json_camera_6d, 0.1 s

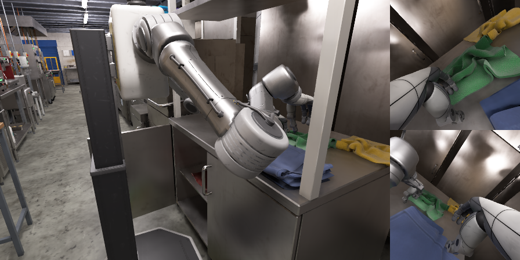R 384 -20 798, 24 86 44, 82 -43 39, 48, tips 13 19 134, 25 83 135, 7 83 135, -11 83 131. L 419 37 1106, 5 94 34, -86 22 -46, 48, tips 13 -18 134, 25 -83 135, 6 -83 135, -11 -84 131. Base. Camera 1280, -2 -95 -32
{"right": {"position": [0.384, -0.020, 0.798], "rotation": [-0.523, -0.265, 0.810, 0.817, -0.427, 0.388], "gripper": 0.048, "thumb": [0.013, 0.019, 0.134], "index": [0.025, 0.083, 0.135], "middle": [0.007, 0.083, 0.135], "ring": [-0.011, 0.083, 0.131]}, "left": {"position": [0.419, 0.037, 1.106], "rotation": [0.507, 0.269, -0.819, -0.860, 0.216, -0.462], "gripper": 0.048, "thumb": [0.013, -0.018, 0.134], "index": [0.025, -0.083, 0.135], "middle": [0.006, -0.083, 0.135], "ring": [-0.011, -0.084, 0.131]}, "base": [0.000, 0.000, 0.000]}

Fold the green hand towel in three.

{"right": {"position": [0.384, -0.020, 0.797], "rotation": [-0.523, -0.265, 0.810, 0.817, -0.427, 0.387], "gripper": 0.048, "thumb": [0.013, 0.018, 0.134], "index": [0.025, 0.083, 0.135], "middle": [0.007, 0.084, 0.135], "ring": [-0.011, 0.082, 0.132]}, "left": {"position": [0.419, 0.039, 1.107], "rotation": [0.508, 0.269, -0.818, -0.860, 0.215, -0.463], "gripper": 0.048, "thumb": [0.013, -0.019, 0.134], "index": [0.026, -0.084, 0.135], "middle": [0.006, -0.083, 0.135], "ring": [-0.011, -0.084, 0.131]}, "base": [0.000, 0.000, 0.000]}
